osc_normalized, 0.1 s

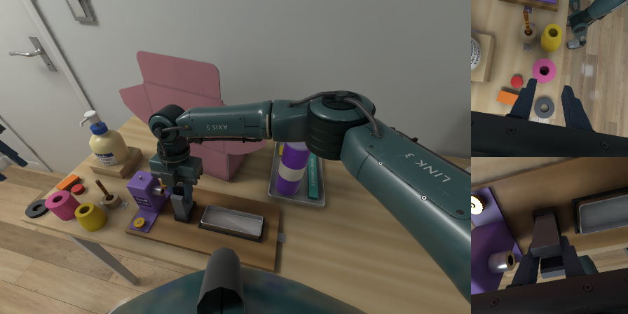R 419 121 97, -16 5 -99, -28 -96 0, 29. L 458 512 182, -18 -45 -88, -93 36 1, 37. Base. Head -3 44. Camera 111 -4 535, 71 -3 -70, -5 -100 0

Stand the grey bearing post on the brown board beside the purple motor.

[0.000, 0.000, -0.017, 0.000, 0.000, 0.000, 0.99, 0.000, 0.000, 0.000, 0.000, 0.000, 0.000, 0.33, 0.000, 0.000, 0.000, 0.000, 0.000]
